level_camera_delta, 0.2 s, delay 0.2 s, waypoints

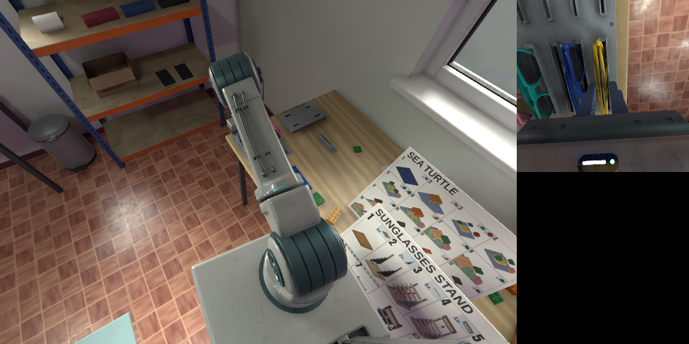R -65 821 702, 0 100 0, -86 0 -51, 20. Base. Head -23 57. Camera 868, 0 84 54, 100 0 0

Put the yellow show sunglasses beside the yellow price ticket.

R500500500500500500497 B500500500 E500500
